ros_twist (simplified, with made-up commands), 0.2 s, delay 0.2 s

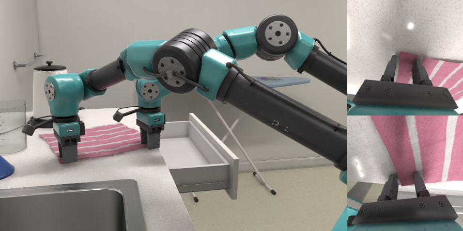R 702 122 924, 0 0 -100, 93 -38 1, 38. L 797 360 929, 0 0 -100, 92 -39 0, 38. Camera -2 897 1289, 60 -76 -26, -79 -62 0

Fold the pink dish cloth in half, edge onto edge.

right_twist: {linear: {x: 0.000, y: 0.000, z: 0.000}, angular: {x: 0.00, y: 0.00, z: 0.00}}
right_gripper: {position: 0.038}
left_twist: {linear: {x: -0.001, y: 0.000, z: -0.006}, angular: {x: 0.00, y: 0.00, z: 0.00}}
left_gripper: {position: 0.038}
